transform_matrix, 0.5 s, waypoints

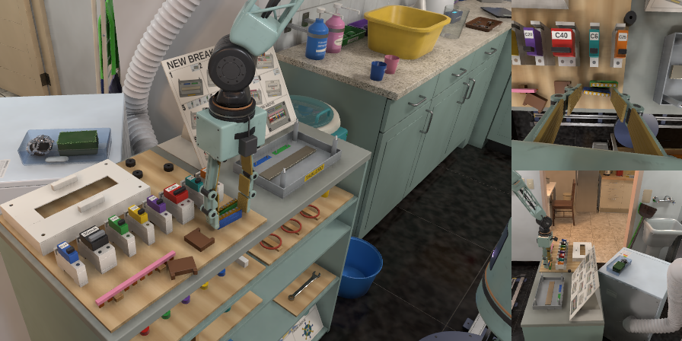R 623 456 881, 0 0 -100, -11 -99 0, 77. Base. Camera 84 1038 1511, 52 -65 -55, -75 -65 6
matrix: 0.994 -0.111 0.000 0.623 -0.111 -0.994 0.003 0.456 0.000 -0.003 -1.000 0.881; gripper: 0.077
base: 0.000 0.000 0.000

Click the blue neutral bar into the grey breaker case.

matrix: 0.994 -0.111 0.001 0.623 -0.111 -0.994 0.003 0.456 0.000 -0.003 -1.000 0.884; gripper: 0.055
